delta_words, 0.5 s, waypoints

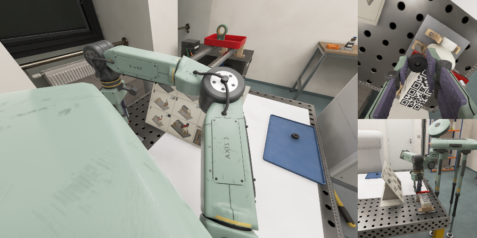R -232 365 426, 0 100 0, -5 0 -100, 28. Base. Head 52 41. Camera 492, 0 66 75, 100 0 0

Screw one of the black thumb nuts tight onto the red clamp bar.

R right 0 tipaway 0 open 15 B500500500
